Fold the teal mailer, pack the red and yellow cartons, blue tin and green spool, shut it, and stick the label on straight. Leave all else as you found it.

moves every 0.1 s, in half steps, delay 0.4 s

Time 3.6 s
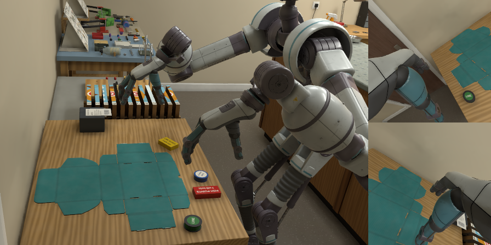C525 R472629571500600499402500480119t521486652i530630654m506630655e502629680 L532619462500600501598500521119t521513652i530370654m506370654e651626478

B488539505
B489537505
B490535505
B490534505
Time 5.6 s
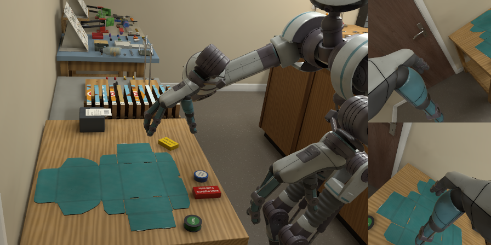C525 R501629518500600499403500475119t521486652i530630654m506630655e526629627 L567619413500600501597500526119t521513652i530370654m506370654e686626433

Rm503466450
hold
hold
Rm500500496
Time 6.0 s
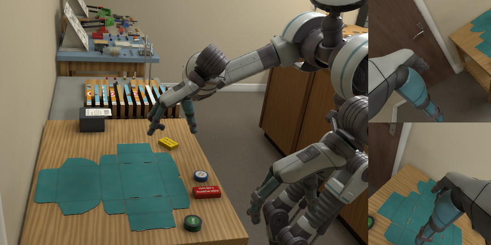C525 R501629518500600499403500475095t521486652i524629653m506574634e526629627 L567619412500600501597500526119t521513652i530370654m506370654e686626433

hold
Lt508495502i500496498m500499500
Lt546468501i502482492m500489498
Lt571431484i504471484m500472494
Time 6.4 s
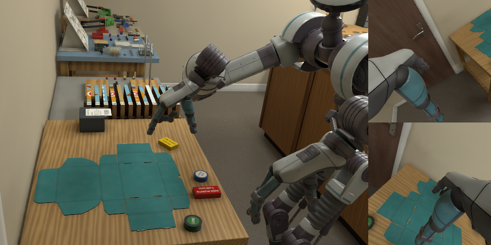C525 R501629518500600499403500475085t521486652i522629653m508554594e526629627 L567619412500600501597500526119t521513652i530370654m506370654e686626432

Lt561402459i506465476m500458485
Lt512396443i506469473m501457476
Lt479425455i504480481m501471479
Lt477464478i501495494m500489490
Lt488489494i501499499m500501501
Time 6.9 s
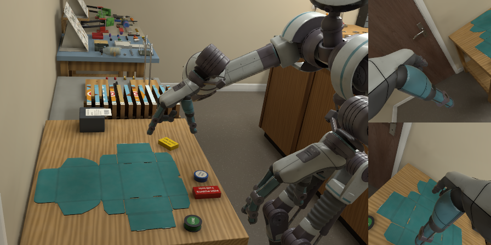C525 R501629518500600499403500475085t521486652i522629653m508555593e526629627 L567619413500600501597500526108t569482652i532352645m506356653e686626432

Lt493504508i502509508m500536523
Lt489514517i503520515m501604517
Lt480522520i502531521m501628465
Lt472522514i502523514m501590431
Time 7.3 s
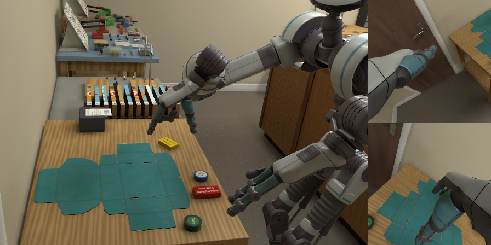C525 R501629518500600499403500475085t521486652i522629653m508555593e526629627 L567619413500600501597500526037t580377594i537327625m506313629e686626432

Lt479515507
Lt489506502i500508503
Lt499503500m500500492
Lt501502500m500499494
